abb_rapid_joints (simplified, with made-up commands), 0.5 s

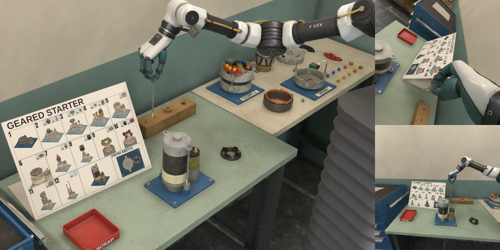R joints 31 53 77 58 -77 -16, 510 -566 293, 0 0 -100, 100 10 0, 3, tips 15 36 125, 24 54 126, 6 54 125, -10 41 59, -21 40 54. Torso joints 449. Base. Camera 1197 760 1107, -44 -71 -56, -86 50 5
MoveAbsJ [30.6,53.2,76.8,58.2,-76.6,-16.4], v10, fine, tool0;
g_MoveTo 2.9;
Set_thumb [15.1,36.3,124.7];
Set_index [24.4,54.5,125.6];
Set_middle [6.5,53.9,125.4];
Set_ring [-9.6,41.3,59.3];
Set_little [-21.1,40.5,53.8];
Set_torso [448.9];
Set_base [0.0,0.0,0.0];

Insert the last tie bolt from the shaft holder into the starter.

MoveAbsJ [40.6,46.1,81.9,60.9,-92.3,-27.3], v300, fine, tool0;
g_MoveTo 0.2;
Set_thumb [15.5,41.7,123.0];
Set_index [23.4,50.8,124.4];
Set_middle [6.3,51.0,124.1];
Set_ring [-9.8,41.4,59.4];
Set_little [-21.4,40.6,54.7];
Set_base [-0.1,-0.1,0.0];
